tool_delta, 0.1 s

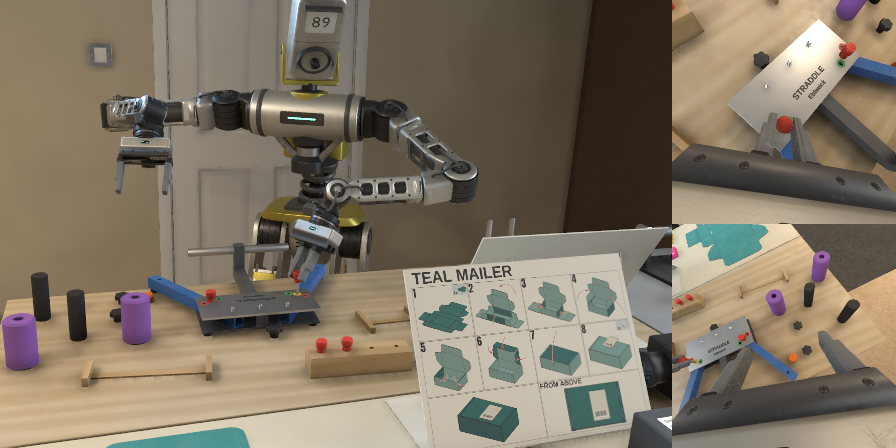R -422 404 1594, 4 74 -67, -100 0 -5, 92. L -64 581 1547, -39 81 -43, -74 0 67, 20. Base. Camera 670, 1 28 96, 100 -4 0

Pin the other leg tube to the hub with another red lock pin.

L497500504500500500481 B500500500
